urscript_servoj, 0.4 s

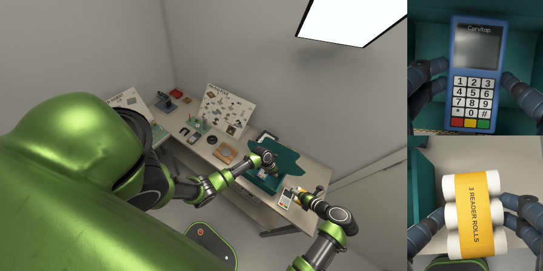R joints 9 0 103 44 -83 73, 569 -211 144, 50 0 -87, 0 -100 0, 51, tips 0 -35 145, 12 33 146, -12 33 146. L joints -19 17 76 33 -68 97, 615 -7 94, 30 3 -95, 0 -100 -3, 52, tips 0 34 145, 12 -35 146, -12 -35 146. Torso joints 750. Base. Camera 92 46 928, 47 39 -79, 64 -77 0
servoj([0.1594, 0.0006, 1.8039, 0.7747, -1.4549, 1.2680]) # right
rq_move(151) # right
set_thumb([0.000, -0.035, 0.145]) # right
set_index([0.012, 0.033, 0.146]) # right
set_middle([-0.012, 0.033, 0.146]) # right
servoj([-0.3390, 0.3041, 1.3320, 0.5776, -1.1857, 1.6938]) # left
rq_move(149) # left
set_thumb([0.000, 0.034, 0.145]) # left
set_index([0.012, -0.035, 0.146]) # left
set_middle([-0.012, -0.035, 0.146]) # left
set_torso([0.750])
set_base([0.000, 0.000, 0.0000])

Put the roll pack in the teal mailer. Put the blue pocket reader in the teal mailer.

rq_move(181) # right
set_thumb([0.000, -0.016, 0.140]) # right
set_index([0.012, 0.016, 0.142]) # right
set_middle([-0.012, 0.015, 0.142]) # right
servoj([-0.3388, 0.3326, 1.0883, 0.6425, -1.0008, 1.5482]) # left
rq_move(180) # left
set_thumb([0.000, 0.015, 0.140]) # left
set_index([0.012, -0.018, 0.143]) # left
set_middle([-0.012, -0.018, 0.143]) # left
set_base([0.000, 0.000, 0.0001])
